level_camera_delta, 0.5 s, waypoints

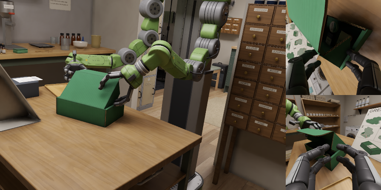R -283 293 1141, 28 11 -95, -96 2 -28, 16, tips 18 -17 145, 18 16 145, -18 15 145, -18 -14 144. L -101 301 949, -71 71 3, 71 71 -3, 69, tips 18 42 147, 18 -43 146, -18 -42 146, -18 43 146. Base. Camera 1277, 3 30 96, 100 -9 0

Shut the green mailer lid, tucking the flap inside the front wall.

R523458531510471545505t500498501i500503502m500504502r500495502 L500508501500500500476t500494499i500517499m500517499r500483499 B500500500
